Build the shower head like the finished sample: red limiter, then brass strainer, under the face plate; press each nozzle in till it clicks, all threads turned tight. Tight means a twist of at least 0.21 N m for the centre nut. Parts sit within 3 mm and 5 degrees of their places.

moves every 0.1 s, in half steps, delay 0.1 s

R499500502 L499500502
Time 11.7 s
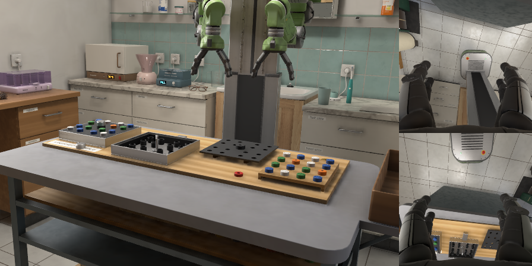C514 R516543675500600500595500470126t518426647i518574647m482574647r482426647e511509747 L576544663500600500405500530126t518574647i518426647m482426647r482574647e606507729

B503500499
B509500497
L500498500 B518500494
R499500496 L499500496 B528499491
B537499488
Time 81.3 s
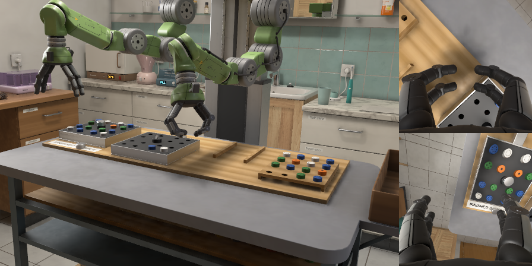C514 R384556605500600500597500477126t518426647i518574647m482574647r482426647e438514656 L504575532511593464405500470028t518522630i518478630m482477631r482523631e543537615

L609500472
L609500472
L609502470
L609500470
L609502470
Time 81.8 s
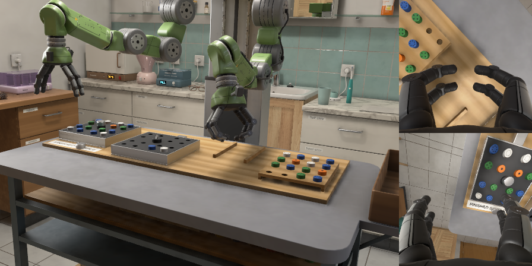C514 R384556605500600500597500477126t518426647i518574647m482574647r482426647e438514656 L530575525511593464405500470028t518522630i518478630m482478631r482522631e552539615

L609500470
L609500472
L602506474
L590512477
L568528483
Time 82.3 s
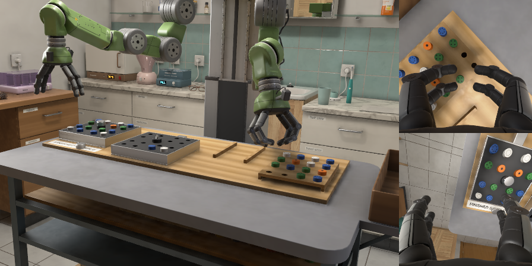C514 R385556605500600500597500477126t518426647i518574647m482574647r482426647e438514656 L560576516511593464405500470028t518522630i518478630m482478631r482522631e564540612

L541546489
L518554495
L506552500
L501534502
L501514504
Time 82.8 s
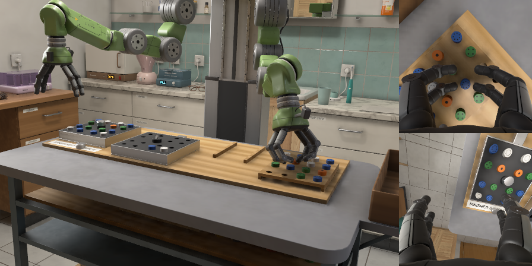C514 R385556605500600500597500477126t518426647i518574647m482574647r482426647e438514656 L568588514511593465405500470028t518522630i518478630m482478631r482522631e565544612

hold
hold
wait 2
L499498502
L498498501
hold
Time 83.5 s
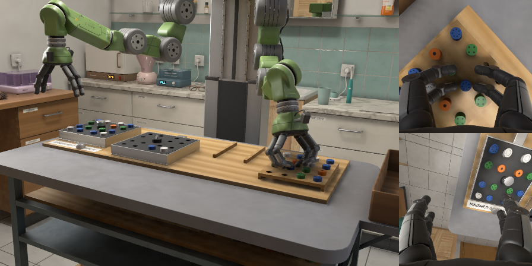C514 R385556605500600500597500477126t518426647i518574647m482574647r482426647e438514656 L568589514511593464405500470028t518522630i518478630m482478631r482522631e565544613

hold
L502504501i500501500m500501500r500499500
L504506501t500496500i500505500m500505500r500495500
L502506501
Lt500496500i500505500m500505500r500495500
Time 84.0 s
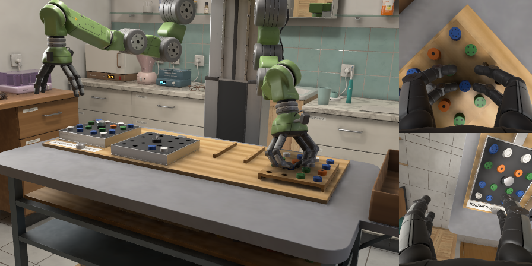C514 R385556605500600500597500477126t518426647i518574647m482574647r482426647e438514656 L568590514511593464405500470024t518520630i518480630m482480630r482520630e565544613

Lt500497500i500505500m500500501r500496500
Lr500496500
Lt500497500r500501500
L501500502t500501499i500501499m500503499r500498499
L501480502t500499499i500504498m500506498r500495498
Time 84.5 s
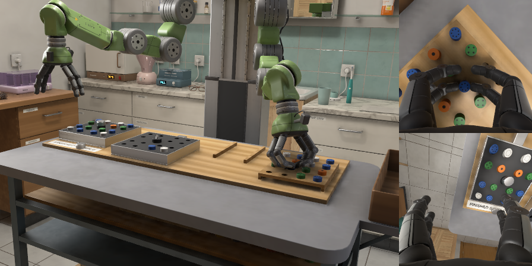C514 R384556605500600500597500477126t518426647i518574647m482574647r482426647e438514656 L568590514512593464405500470013t518515630i518486630m482481630r482516630e565544612

L499452504t500498498i500507496m500509496r500492496
L483426507i500506497
L462418514
L435436522500502500500i500501500
L412462528500504500500
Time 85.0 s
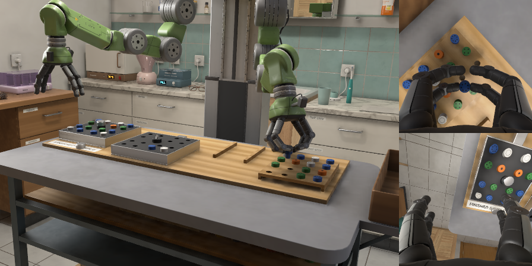C514 R385556605500600500597500477126t518426647i518574647m482574647r482426647e438514656 L563575516511592464405500470005t518514628i518492627m482483630r482515630e563539612

L400486533502504501500
L398494534502504501500
Re499502498 L400500535e467492513
L400500535499504502500
L400500533
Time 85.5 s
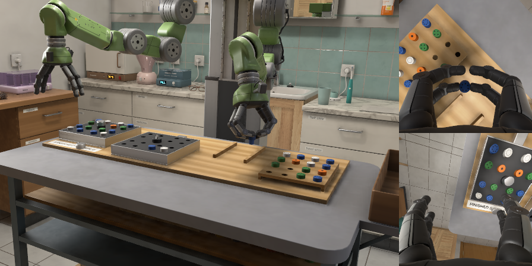C514 R384556605500600500597500477126t518426647i518574647m482574647r482426647e438514656 L536572524511593464404500473005t518513628i518492627m482483630r482515630e554538616

L398498532500504500500
L398498532500504500500
L400500535
L400498535499504502500
L400498533
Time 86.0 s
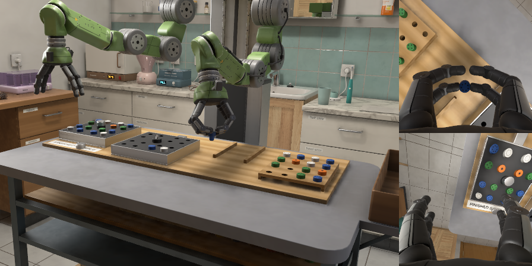C514 R384556605500600500597500477126t518426647i518574647m482574647r482426647e438514656 L509572532510592463403501476005t518513628i518492627m482483630r482515630e544536616

L400498533501504502500
L400500535502504501500
L400498535500506500500
L400498535
L400498533499504502500
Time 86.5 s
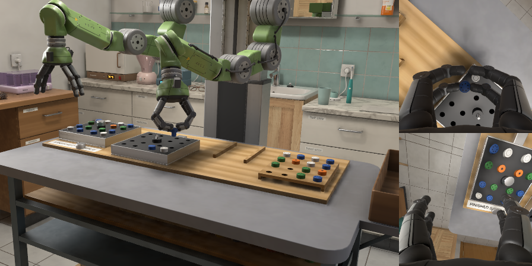C514 R384556605500600500597500477126t518426647i518574647m482574647r482426647e438514656 L482572540509592463402501479005t518513628i518492627m482483630r482515630e529532615

L403500531499504502500
L414512530499504502500
L430528525501504502500
L458542515
L486544506
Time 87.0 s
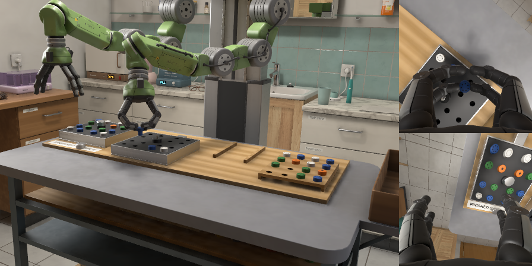C514 R384556605500600500597500477126t518426647i518574647m482574647r482426647e438514656 L458576547508593463402501482005t518513628i518492627m482483630r482515630e517527615

L501528502
L504508501r500493497
hold
hold
hold
